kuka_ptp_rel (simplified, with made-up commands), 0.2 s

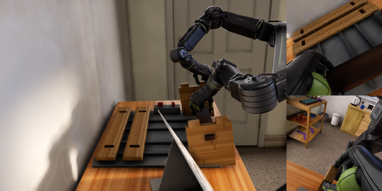R joints 112 30 -134 89 132 -104 -127, 371 -270 196, -14 -36 -92, -99 6 13, 21, tips 20 21 125, 15 70 125, 6 45 62, -10 43 56, -22 42 51. L joints 76 21 -89 113 -133 80 -84, 423 -39 136, -15 -21 -97, -99 5 14, 32, tips 13 -14 124, 14 -78 125, 6 -45 63, -10 -43 56, -22 -42 51. Torso joints 451. Base. Camera 625 1031 599, 4 -94 -33, -100 -2 -6

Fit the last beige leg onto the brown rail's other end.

R: PTP_REL {A1 0.31, A2 0.99, A3 0.18, A4 0.94, A5 -1.37, A6 -0.57, A7 -2.12}
R: GRIP(5.8)
R: SET_thumb({thumb_x -1.7, thumb_y 0.6, thumb_z -0.7})
L: PTP_REL {A1 0.01, A2 -0.05, A3 0.00, A4 -0.05, A5 0.00, A6 0.01, A7 0.00}
L: GRIP(17.8)
L: SET_thumb({thumb_x 0.1, thumb_y -1.0, thumb_z 0.1})
